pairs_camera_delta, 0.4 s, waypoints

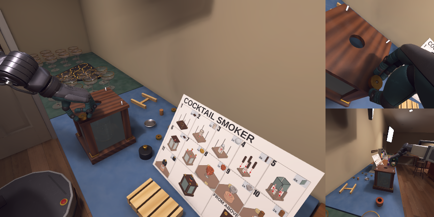R -273 23 647, 3 83 56, 83 -33 45, 25, tips 14 25 122, 23 66 123, 6 65 122, -8 31 78, -18 33 70. Base. Camera 1457, -2 -83 -56

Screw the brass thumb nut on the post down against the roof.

position x=-1 y=+0 z=+0 rotation rx=+1.3 ry=+41.0 rz=+27.5 grip=-20 thumb thumb_x=+2 thumb_y=+20 thumb_z=-6 index index_x=-1 index_y=-10 index_z=-2 middle middle_x=+0 middle_y=-6 middle_z=-2 ring ring_x=+0 ring_y=-2 ring_z=-6 little little_x=+3 little_y=-1 little_z=-6 | base forward=+0 left=+0 turn_left=+0.0
